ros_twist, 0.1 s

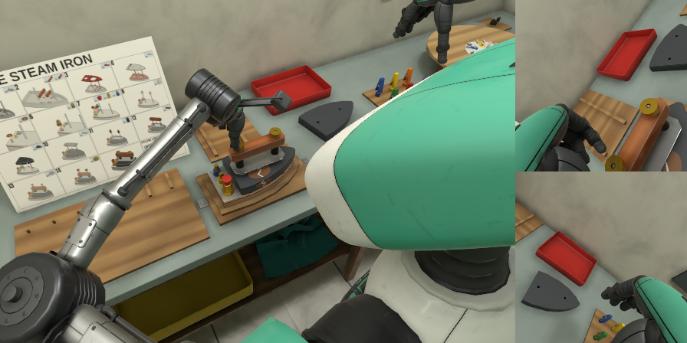R 382 -416 303, 0 0 -100, 98 -20 0, 96, tips 15 -12 123, 21 106 124, 4 106 125, -13 107 122, -28 104 102. L 519 -49 167, 4 -3 -100, -77 64 -5, 15, tips 15 -26 124, 16 -69 125, 6 -43 73, -10 -40 65, -21 -39 59. Base. Camera 73 240 655, 53 -40 -75, -63 -78 -2

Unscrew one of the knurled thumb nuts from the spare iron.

right_twist: {linear: {x: 0.000, y: 0.000, z: 0.000}, angular: {x: 0.00, y: 0.00, z: 0.00}}
right_gripper: {position: 0.096}
right_thumb: {thumb_x: 0.000, thumb_y: 0.000, thumb_z: 0.000}
right_index: {index_x: 0.000, index_y: 0.000, index_z: 0.000}
right_middle: {middle_x: 0.000, middle_y: 0.000, middle_z: 0.000}
right_ring: {ring_x: 0.000, ring_y: 0.000, ring_z: 0.000}
right_little: {little_x: 0.000, little_y: 0.000, little_z: 0.000}
left_twist: {linear: {x: 0.001, y: -0.001, z: -0.041}, angular: {x: 0.00, y: 0.00, z: 0.00}}
left_gripper: {position: 0.021}
left_thumb: {thumb_x: 0.000, thumb_y: 0.000, thumb_z: 0.000}
left_index: {index_x: 0.000, index_y: 0.000, index_z: 0.000}
left_middle: {middle_x: 0.000, middle_y: 0.000, middle_z: 0.000}
left_ring: {ring_x: 0.000, ring_y: 0.000, ring_z: 0.000}
left_little: {little_x: 0.000, little_y: 0.000, little_z: 0.000}
cmd_vel: {linear: {x: 0.000, y: 0.000}, angular: {z: 0.00}}
